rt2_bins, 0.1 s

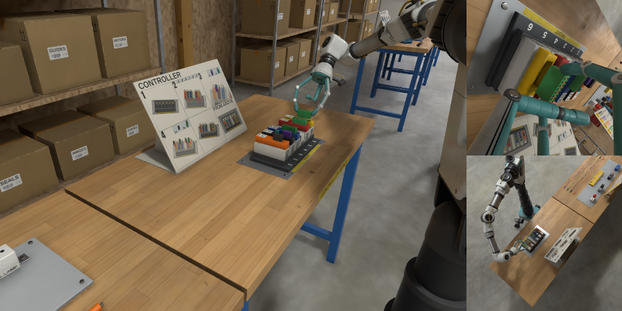R 288 -653 972, 24 67 -70, 24 66 71, 66, tips 0 53 154, 29 14 199, -29 15 199. Base. Camera 288 504 1398, 20 -86 -48, -97 -24 2

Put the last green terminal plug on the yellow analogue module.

0 128 129 126 128 128 126 181 128 128 128 128 128 128 128 128 128 128 128 128
